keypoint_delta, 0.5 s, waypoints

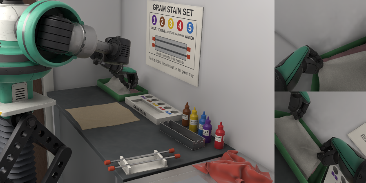R -37 520 1694, 21 97 16, 59 -25 76, 0, tips 18 48 121, 19 62 126, 4 52 123, -12 50 122, -28 53 109. L -105 514 1870, 23 97 12, -73 25 -63, 0, tips 15 -48 121, 18 -59 126, 5 -54 124, -12 -51 122, -28 -53 109. Base. Camera 1422, 0 31 95, 100 -1 0

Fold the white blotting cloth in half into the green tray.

R521516509504500505504499505t502523487i501477491m501495497r500500500l500500500 L521519511506499503505498502t504476486i501520491m500507496r500500500 B500500500
